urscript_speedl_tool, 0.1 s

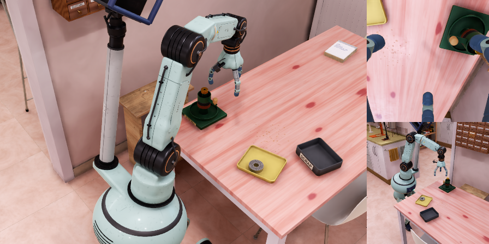R 180 1055 1394, 0 100 -1, -36 1 93, 119, tips 0 -68 147, 58 33 147, -58 33 147. Base. Camera 2056, 0 67 74, 100 0 0

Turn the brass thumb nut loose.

speedl(in_tool([0.065, 0.206, 0.085, -0.02, 0.00, 1.09]), a=5)
rq_move(73)
set_thumb([0.000, 0.021, -0.002])
set_index([-0.030, -0.019, -0.002])
set_middle([0.030, -0.019, -0.002])
set_base([0.000, 0.000, 0.00])
